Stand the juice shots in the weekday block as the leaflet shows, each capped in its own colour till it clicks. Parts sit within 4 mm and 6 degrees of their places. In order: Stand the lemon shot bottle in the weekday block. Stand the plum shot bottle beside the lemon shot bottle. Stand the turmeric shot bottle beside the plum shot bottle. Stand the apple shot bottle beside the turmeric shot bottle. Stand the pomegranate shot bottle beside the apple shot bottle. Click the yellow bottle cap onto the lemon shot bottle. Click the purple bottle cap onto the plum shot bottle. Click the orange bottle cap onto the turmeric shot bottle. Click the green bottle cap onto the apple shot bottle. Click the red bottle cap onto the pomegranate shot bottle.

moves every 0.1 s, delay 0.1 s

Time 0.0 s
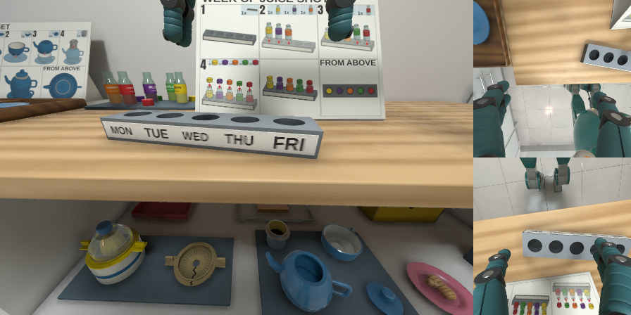C526 R510490298501600500401501510126t500425646i512574647m488574647e584441296 L425460305500600499599500489126t500575645i512426647m488426647e385416244 E506526

hold
B499501497
B498503491
B495507482
B493511472
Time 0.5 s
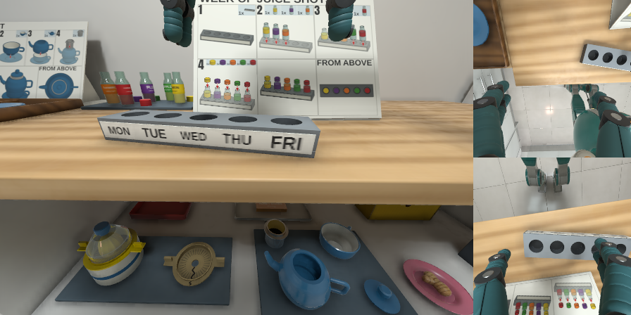C526 R510490297501600500401501511126t500425646i512574647m488574647e584441295 L425460306500600499599500488126t500575645i512426647m488426647e385416244 E506526

B491514462
B489517454
B487520447
B486523440
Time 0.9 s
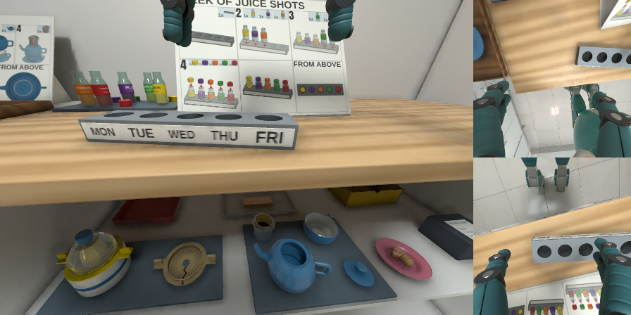C526 R505490296501600500401501512126t500425646i512574647m488574647e578441295 L420460305500600499599500487126t500575645i512426647m488426647e379416243 E506526

B485525434
B483527430
B482529425
B482530422
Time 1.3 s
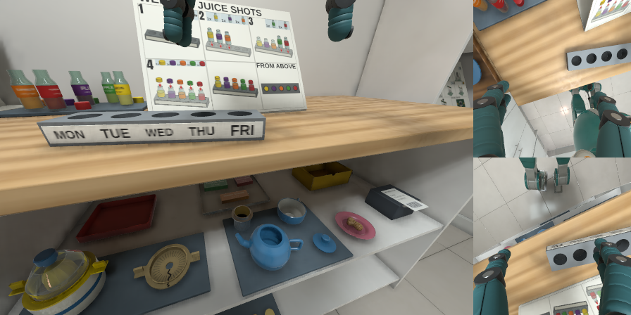C526 R507490294501600500401501517126t500425646i512574647m488574647e581440287 L423460307500600499598500482126t500575645i512426647m488426647e379416249 E506526

B482531420
B482531420
B482531420
B482530421
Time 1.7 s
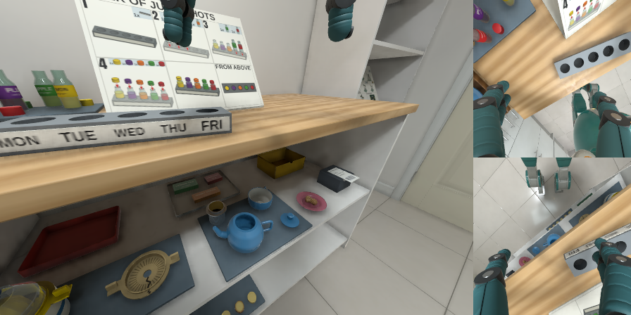C526 R506488292501600500401501514126t500425646i512574647m488574647e579439291 L422458303500600499599500485126t500575645i512426647m488426647e380414240 E506526

B482529424
B483527428
B485526433
B486524438
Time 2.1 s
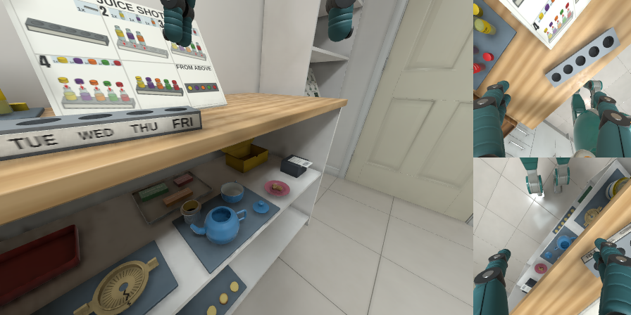C526 R506489296501600500401501516126t500425646i512574647m488574647e580440289 L421460308500600499599500483126t500575645i512426647m488426647e378416249 E506526

B487521445
B488518452
B490514460
B493511469
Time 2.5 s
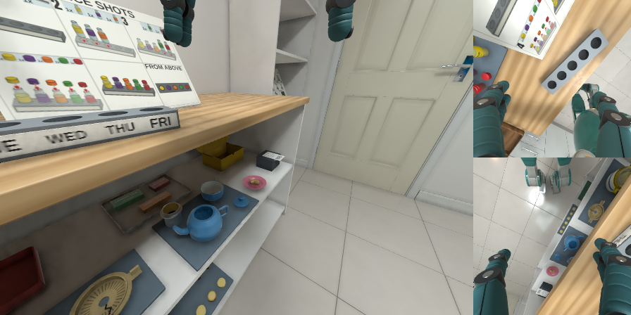C527 R503486293501600500401501512126t500425646i512574647m488574647e576437292 L418457302500600499599500488126t500575645i512426647m488426647e378413239 E506526

B495508479
B497505488
hold
hold
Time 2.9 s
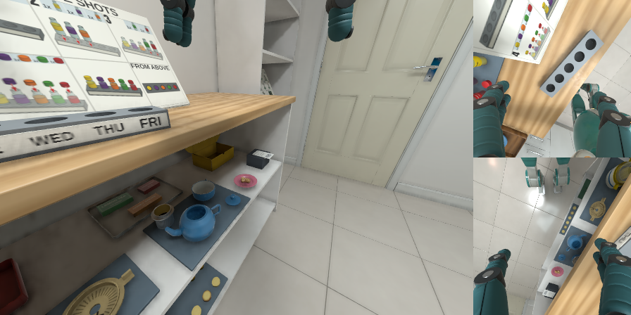C526 R510490298501600500401501511126t500425646i512574647m488574647e584441295 L425461306500600499599500488126t500575645i512426647m488426647e385416245 E506526

hold
hold
hold
E501499
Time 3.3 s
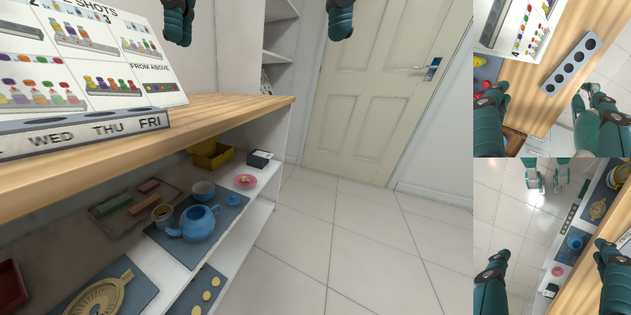C526 R509490298501600500401501511126t500425646i512574647m488574647e584441295 L425461306500600499599500488126t500575645i512426647m488426647e384416245 E506526

E514491
E541473
E575450
E603432
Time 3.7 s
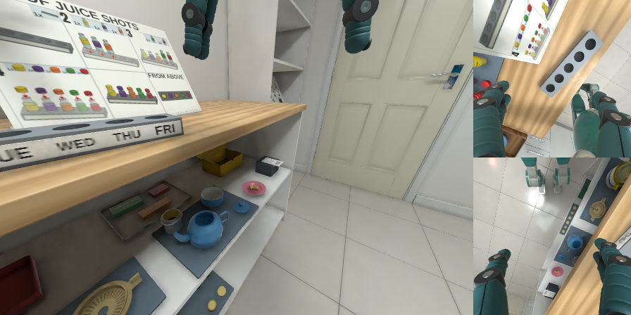C524 R508490295501600500401501516126t500425646i512574647m488574647e582441288 L424460307500600499599500483126t500575645i512426647m488426647e381416248 E512523

E615423
E609427
E585443
hold
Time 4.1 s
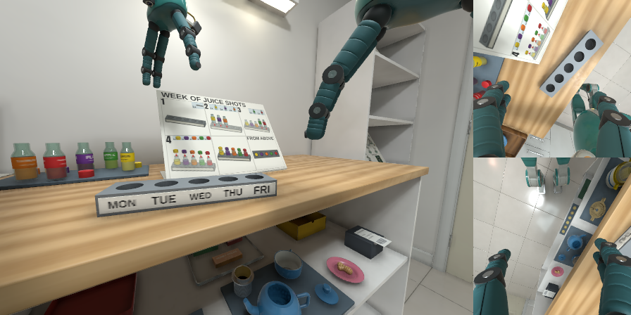C507 R537495288501600500418501558126t500425646i512574647m488574647e601446249 L467466336500600499581500441126t500575645i512426647m488426647e402422302 E541503

hold
hold
hold
hold
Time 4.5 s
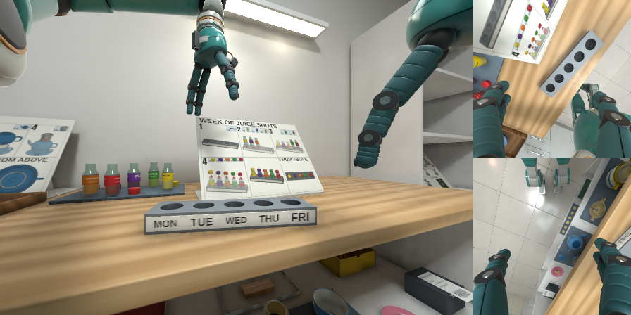C499 R546500278501600500430501571126t500425646i512574647m488574647e602451229 L485471338500600499570500428126t500575645i512426647m488426647e415426316 E546500

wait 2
L496500505500501500500t500494500i500506500m500506500
L491501510500502500500t500488500i500512500m500512500
L486502517500503500500t500488500i500512500m500512500
L481503523500505500500t500490500i500511500m500511500e490514506
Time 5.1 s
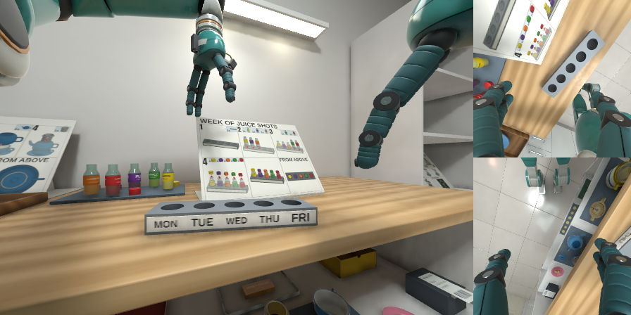C499 R546500278501600500430501571126t500425646i512574647m488574647e602451229 L483471340500600499568500427119t500569646i512433647m488433647e414428317 E546500

L475505530500506500500t500493500i500511500m500511500e489506497
L470506535500507500500t500495500i500511500m500511500e489501492
L467506537501507500500t500495500i500511500m500511500e491504496
L467506538501507501500t500494500i500511500m500511500e493506500
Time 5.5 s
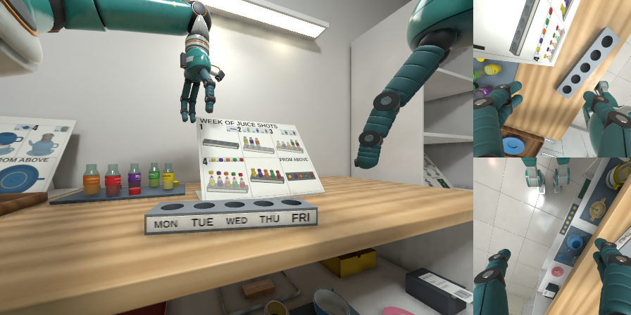C499 R546500278501600500430501571126t500425646i512574647m488574647e602451229 L473473353500600499562499421094t500558646i512447647m488447647e409432317 E546500

L467507538501508501500t500492500i500511500m500511500
L468507538501508501500t500491500i500504500m500504500
L468508538501508500500t500491500i500505500m500505500
L468510538500507500500t500491500
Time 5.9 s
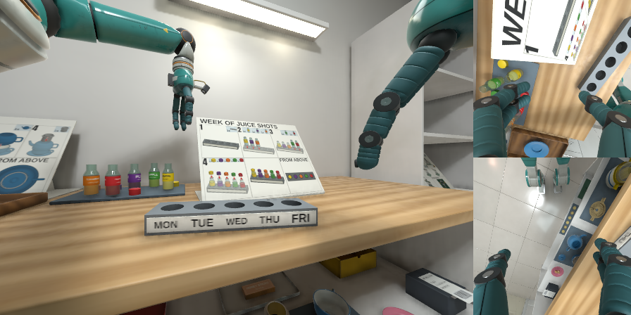C499 R546500278501600500430501571126t500425646i512574647m488574647e602451229 L458476369500600500552499415074t500549646i512458647m488458647e407435318 E546500

L469513537501507501500t500503500i500501500m500501500
L471517535501507501500t500493499i500509499m500509499
L476520530501506500500t500497500i500501500m500501500
L481522523501505500500
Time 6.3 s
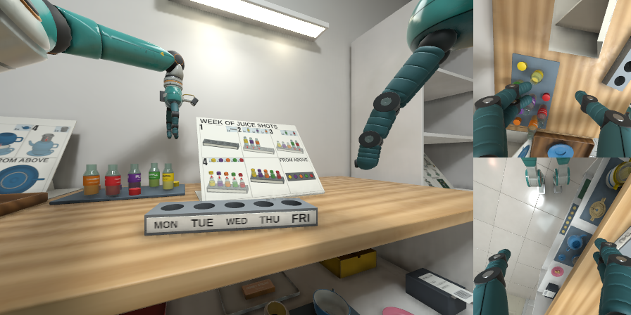C499 R546500278501600500430501571126t500425646i512574647m488574647e602451229 L445481385500600500543499410066t500545646i512462647m488462647e408440322 E546500

L488521514501503501500t500498500
L493518508i500499500m500499500
L497514504500501500500
L499510501
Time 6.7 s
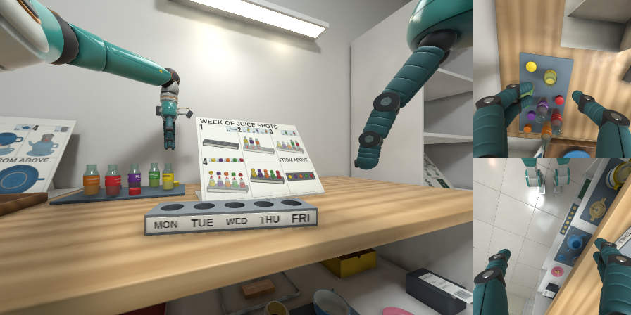C499 R546500278501600500430501571126t500425646i512574647m488574647e602451229 L439491392500600500538500408061t500540646i512462647m488462647e409443324 E546500

L500506500
hold
hold
hold
hold
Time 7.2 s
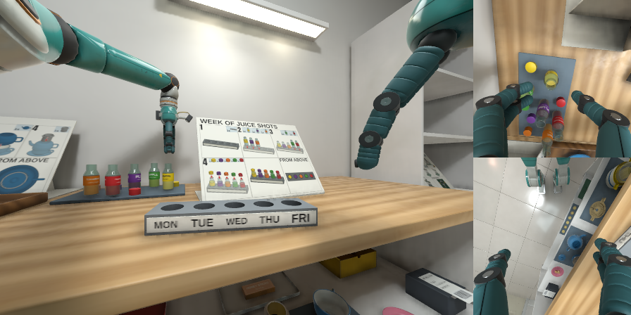C499 R546500278501600500430501571126t500425646i512574647m488574647e602451229 L438493393500600500537500407060t500539646i512462647m488462647e408443324 E546500

L501505499t500495500i500505500m500505500
L501511499
L501514498t500495500i500505500m500505500
L502516498t500495500i500505500m500505500
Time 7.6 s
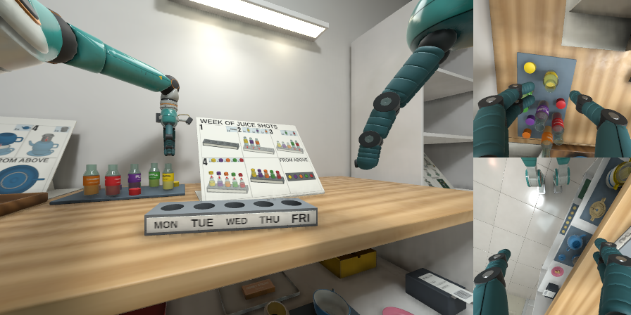C499 R546500278501600500430501571126t500425646i512574647m488574647e602451229 L439496392500600500537500407052t500535646i512466647m488466647e408443324 E546500

L501517499501499501500t500495500i500505500m500505500
L500516500t500494500i500506500m500506500
L500512500500500500500t500494500i500506500m500506500
L500509500t500494500i500506500m500506500
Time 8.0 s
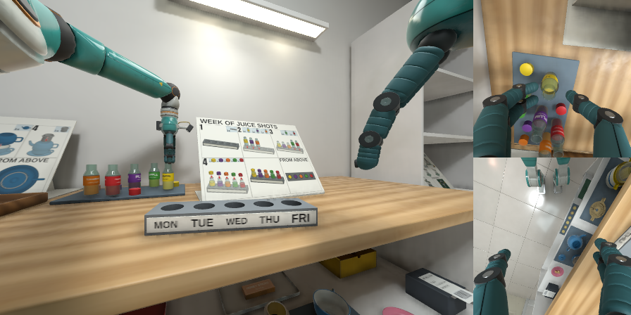C499 R546500278501600500430501571126t500425646i512574647m488574647e602451229 L439504392499600500538501408038t500528646i512473647m488473647e408442323 E546500

L500506500t500494500i500506500m500506500
L500504500t500494500i500506500m500506500
Lt500494500i500506500m500506500
Lt500494500i500506500m500506500
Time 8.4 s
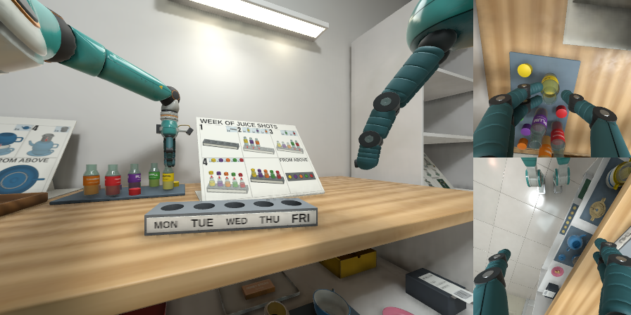C499 R546500278501600500430501571126t500425646i512574647m488574647e602451229 L439506392499600500538500407024t500521646i512480647m488479647e408442324 E546500

Lt500494500i500506500m500506500
Lt500497500i500506500m500501500
Lt500500499i500506499m500501499
Li500506500
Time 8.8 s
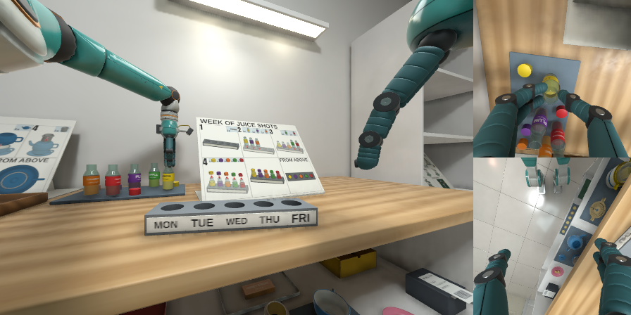C499 R546500278501600500430501571126t500425646i512574647m488574647e602451229 L439506392499600500538500407018t500518646i512486647m488480648e408442324 E546500

Lt500497499i500501500m500503499
Lt500490497i500503498m500507498
Lt500484494i500507496m500511496
Lt500484494i500510496m500513496
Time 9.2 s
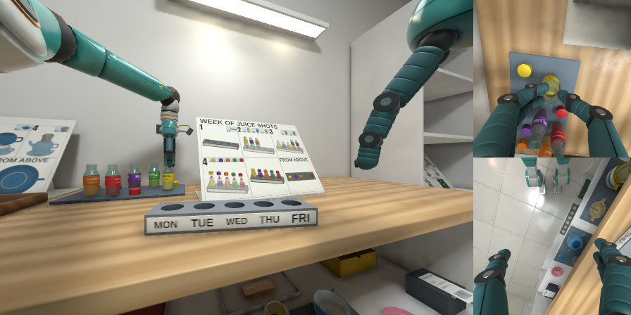C499 R546500278501600499430501571126t500425646i512574647m488574647e602451229 L439506392500600500538500407015t500516645i512488646m488481647e408442324 E546500

L500499500m500514495
L500493500m500515495
L500487498
L500483490t500486494m500516494
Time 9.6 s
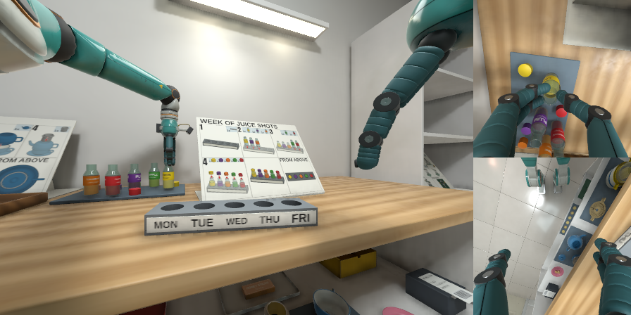C499 R546500278501600499430501571126t500425646i512574647m488574647e602451229 L439503392500600500538500407013t500515645i512489646m488481647e408442323 E546500

L500481479t500485493i500509496
L500484466
L500488456
L500492451
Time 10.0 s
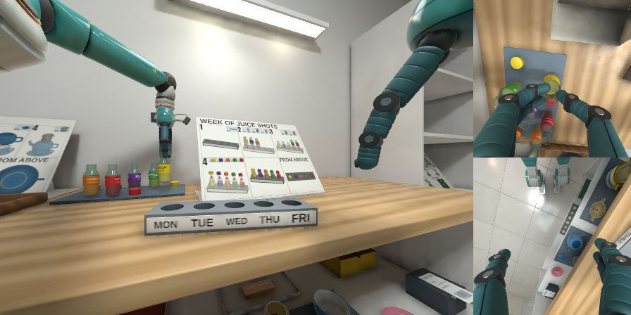C499 R546500278501600499430501571126t500425646i512574647m488574647e602451229 L439497381499600501538501407013t500515645i512490646m488481647e406434316 E546500

L500494451e485485460
L500496451e478499464
L501497452e475509469
L509498455e476516478
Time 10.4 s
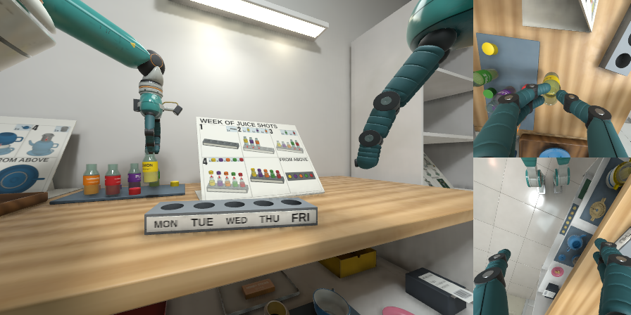C499 R546500278501600499430501571126t500425646i512574647m488574647e602451229 L439494359499600501538501407013t500515645i512490646m488481647e399427298 E546500

L519498458e480522491
L528498464e486524506
L535498468e492525519
L538498469e500519526
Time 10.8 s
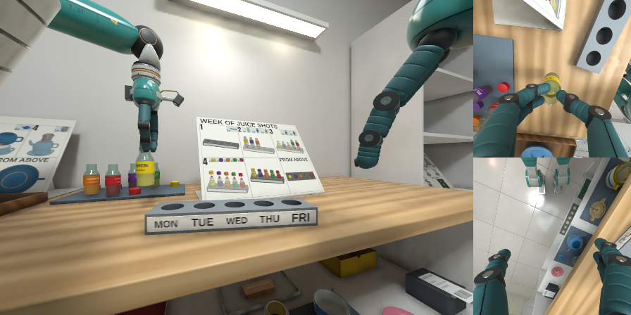C499 R546500278501600500430501571126t500425646i512574647m488574647e602451229 L448494342499600501538501407013t500515645i512490646m488481647e390436293 E546500

L537498469e506509525
L533499472e510503523
L528500476499500499500
L523501481
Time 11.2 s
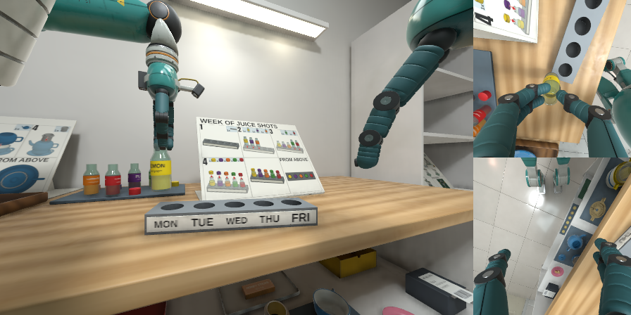C499 R546500278501600499430501571126t500425646i512574647m488574647e602451229 L465493328500600501538501407013t500515645i512490646m488481647e393441306 E546500

L517501486
L512501490e507498510
L508502494
L504502497
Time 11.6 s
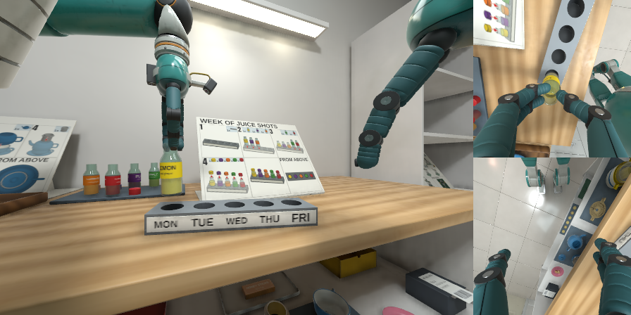C499 R546500278501600500430501571126t500425646i512574647m488574647e602451229 L470494323500600500538500407013t500515645i512490646m488481647e396441310 E546500

hold
hold
hold
Lt500486494i500508497m500517494
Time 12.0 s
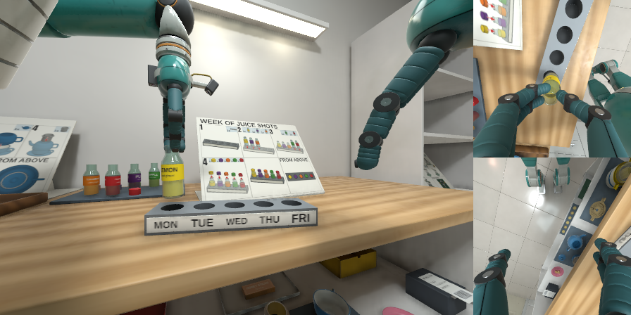C499 R546500278501600499430501571126t500425646i512574647m488574647e602451229 L471495323500600500538500407013t500515645i512490646m488481647e397441311 E546500

hold
hold
L500503501500500502500
L500506502501500503500
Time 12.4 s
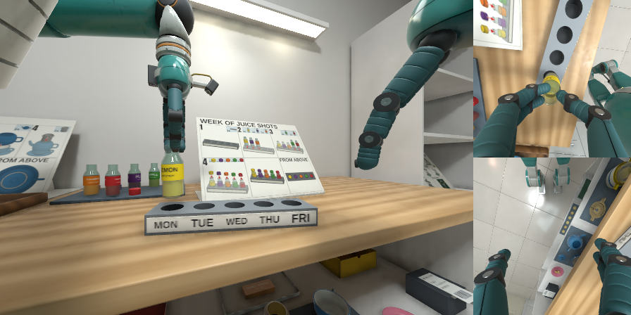C499 R546500278501600500430501571126t500425646i512574647m488574647e602451229 L471495323500600500538500407013t500515645i512490646m488481647e397441311 E546500

L501509502
L501510501500500502500
L500510500
L499509500
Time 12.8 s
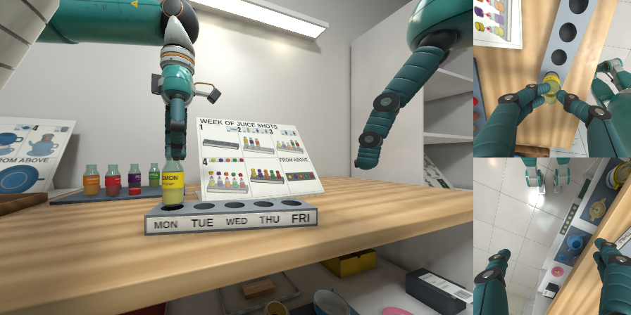C499 R546500278501600500430501571126t500425646i512574647m488574647e602451229 L471499323496600500538502407013t500515645i512490646m488481647e399441314 E546500

L499508500
L500509500
L500509500
L500509500
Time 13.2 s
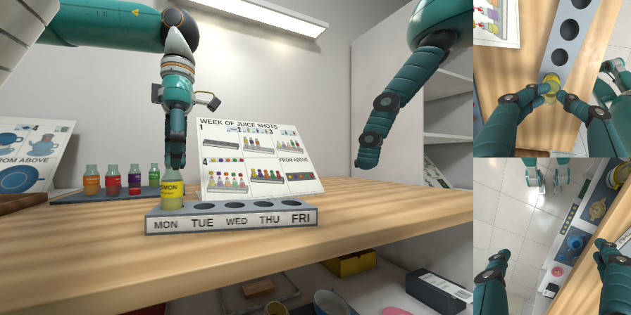C499 R546500278501600500430501571126t500425646i512574647m488574647e602451229 L471503323496600500538502407013t500515645i512490646m488481647e399441314 E546500

L500507500
L500505500
hold
L500501500
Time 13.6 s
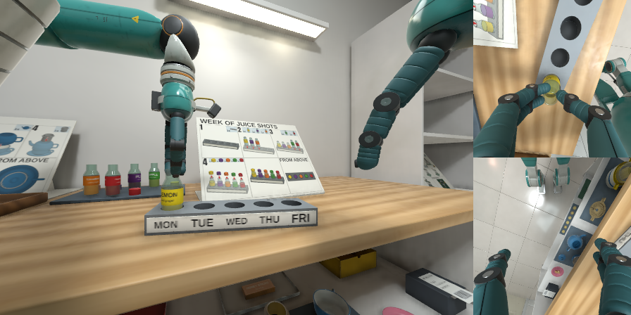C499 R546500278501600500430501571126t500425646i512574647m488574647e602451229 L471506323496600500538502407013t500515645i512490646m488481647e399441314 E546500

hold
hold
hold
L500501500t500493497i500504498m500509497
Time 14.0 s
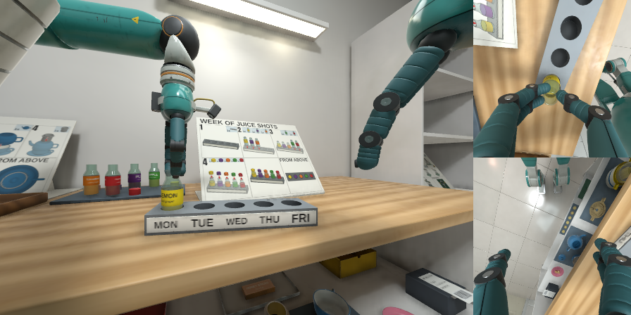C499 R546500278501600500430501571126t500425646i512574647m488574647e602451229 L471506323496600500538502407013t500515645i512490646m488481647e399441314 E546500

Lt500499500i500501500m500501500
L500501500t500501500i500498500m500498500
Lt500502500i500497500m500497500
Lt500503500i500496500m500496500
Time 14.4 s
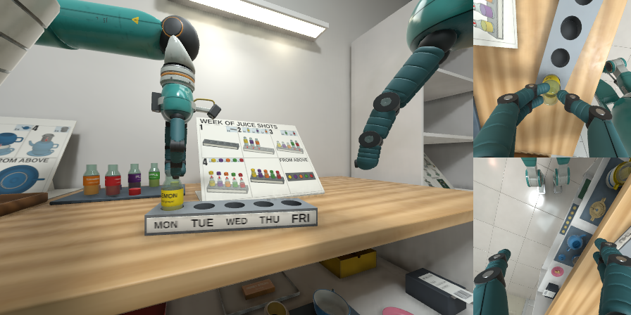C499 R546500278501600500430501571126t500425646i512574647m488574647e602451229 L471506323496600500538502407016t500517645i512488646m488479647e399441314 E546500

Lt500508500i500488500m500493499
Lt500516500i500481500m500486499
Lt500515500i500482500m500489499
Lm500494500
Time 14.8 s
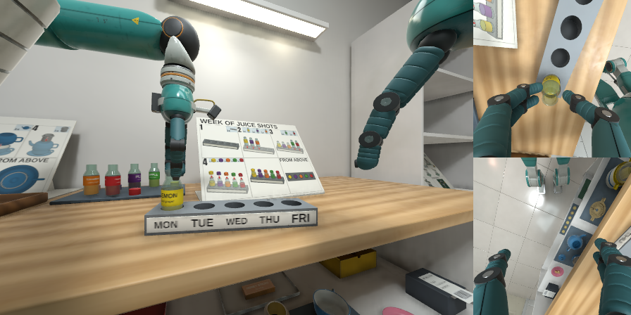C499 R546500278501600500430501571126t500425646i512574647m488574647e602451229 L471506323496600500538502407044t500531645i512471646m488467646e399441314 E546500

hold
hold
L500496500
L500490500i500500501
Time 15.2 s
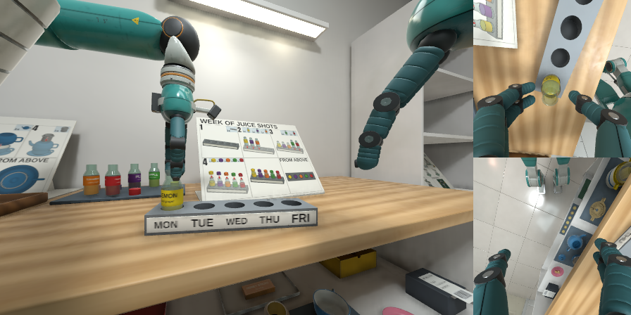C499 R546500278501600500430501571126t500425646i512574647m488574647e602451229 L471506323496600500538502407052t500535645i512466646m488466647e399441314 E546500

L496483504
L490479511
L481481520
L472485529500500499500
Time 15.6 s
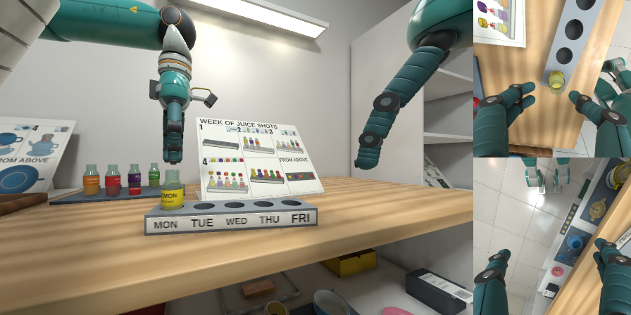C499 R546500278501600500430501571126t500425646i512574647m488574647e602451229 L467498328496600500538502407052t500535645i512466647m488466647e396439309 E546500

L467489535e487498476
L465492536e490501483
L464495537500500500500
L464497538
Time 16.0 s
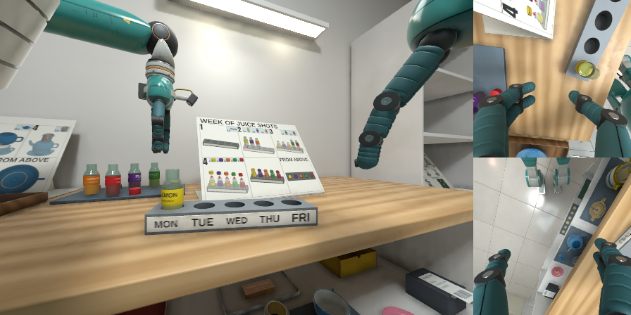C499 R546500278501600500430501571126t500425646i512574647m488574647e602451229 L454494342498600500538501407052t500535645i512466647m488466647e392439302 E546500

L465498537
L465498537501500500500
L465499537
L465500537
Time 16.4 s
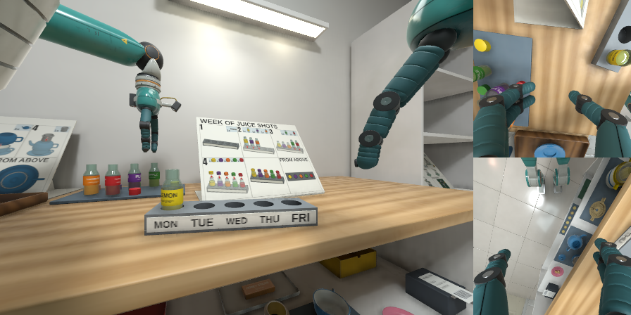C499 R546500278501600500430501571126t500425646i512574647m488574647e602451229 L438493358499600500538501407052t500535645i512466647m488466647e391439300 E546500

L465500537500501500500e503506512
L466500537500501499500e504508515
L468500535e506506516
L472501530e507505515
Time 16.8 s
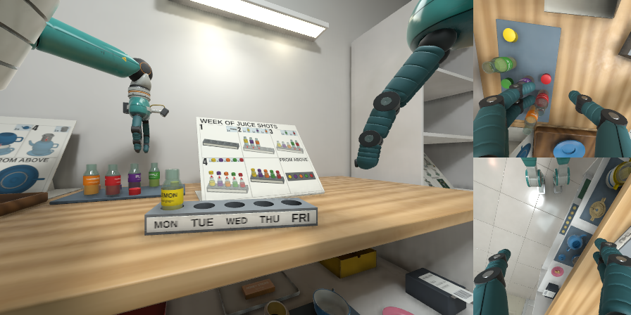C499 R546500278501600500430501571126t500425646i512574647m488574647e602451229 L423493374500600500537500407052t500535645i512466647m488466647e393441305 E546500

L478501524
L483501519
L487501514501500500500
L492502509
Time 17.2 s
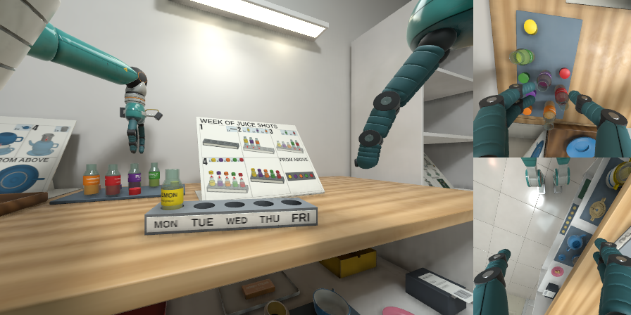C499 R546500278501600500430501571126t500425646i512574647m488574647e602451229 L413493384500600500537500407052t500535645i512466647m488466647e396443311 E546500

L496502505
L498502502
hold
L500501500
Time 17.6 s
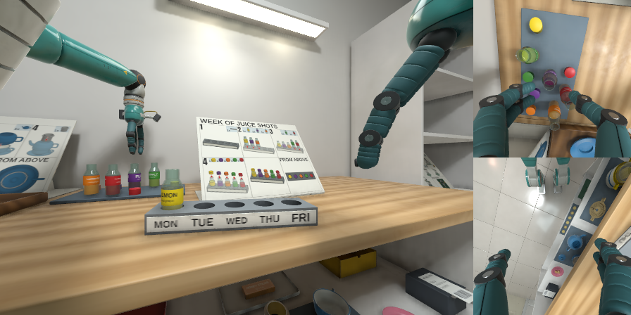C499 R546500278501600500430501571126t500425646i512574647m488574647e602451229 L411494386500600500537500407052t500535645i512466647m488466647e397443313 E546500

hold
hold
Lt500499500i500501500m500501500
L501504500t500495500i500506500m500505500
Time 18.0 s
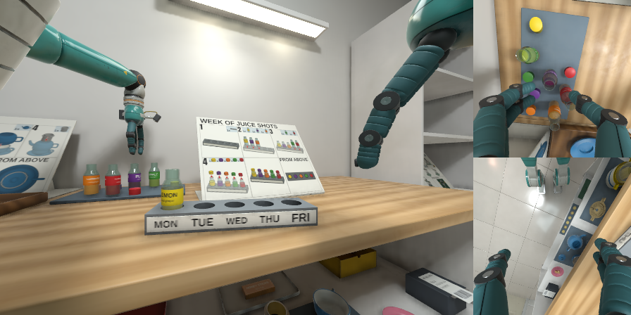C499 R546500278501600500430501571126t500425646i512574647m488574647e602451229 L411494386500600500537500407052t500535645i512466647m488466647e397443313 E546500

L502509500
L501512500t500495500i500506500m500505500
L501514501t500495500i500506500m500505500
L501515501t500495500i500506500m500505500
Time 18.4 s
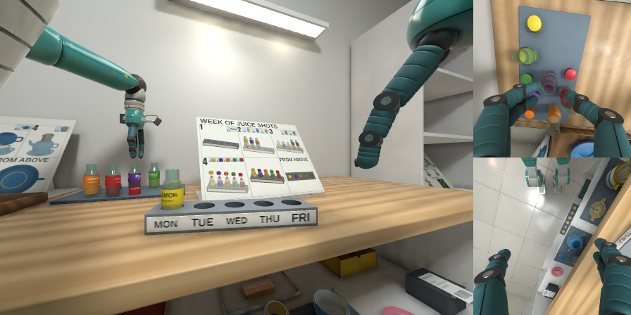C499 R546500278501600500430501571126t500425646i512574647m488574647e602451229 L412498386500600500537500407041t500530645i512472647m488471647e397444313 E546500

L501514500t500495500i500506500m500505500
L500511500t500495500i500506500m500505500
L500508500t500495500i500506500m500505500
L500506500t500495500i500506500m500505500
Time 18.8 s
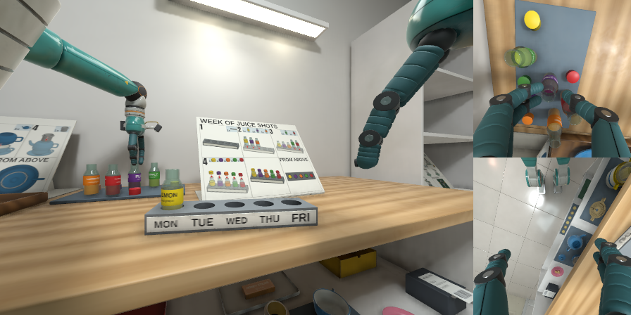C499 R546500278501600500430501571126t500425646i512574647m488574647e602451229 L412504386500600500537500407028t500523645i512479647m488477647e396444313 E546500

L500504500t500495500i500506500m500505500
Lt500495500i500506500m500505500
Lt500495500i500506500m500505500
Lt500501500i500506500m500500499
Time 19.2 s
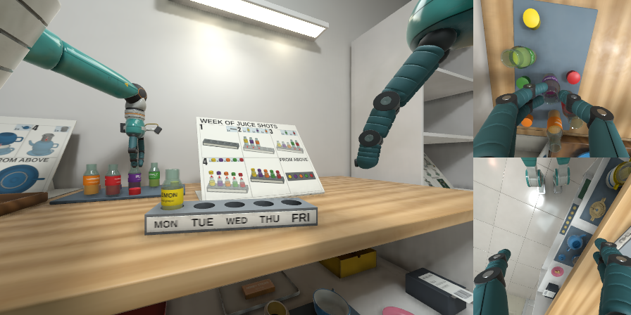C499 R546500278501600500430501571126t500425646i512574647m488574647e602451229 L412505386500600500537500407018t500518646i512486647m488481647e396444313 E546500

Lt500494498i500505498m500505498
Lt500488495i500508496m500509497
Lt500487495
Lm500509497
